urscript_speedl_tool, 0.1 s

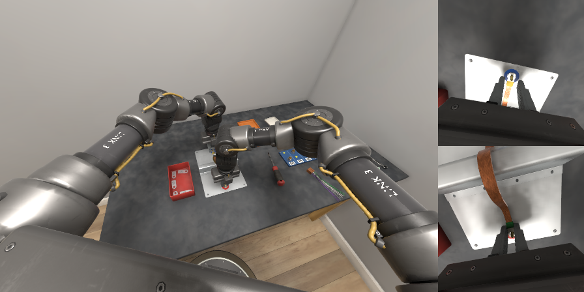R 26 616 331, 0 100 2, 95 0 30, 14. L -32 603 530, 1 100 -2, 96 0 28, 26. Base. Camera 630, 0 74 68, 100 0 0

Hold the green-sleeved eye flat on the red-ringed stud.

speedl(in_tool([0.000, 0.000, 0.000, 0.00, 0.00, 0.00]), a=5) # right
rq_move(195) # right
speedl(in_tool([0.000, -0.042, -0.131, -0.19, 0.23, -0.04]), a=5) # left
rq_move(150) # left
set_base([0.000, 0.000, 0.00])
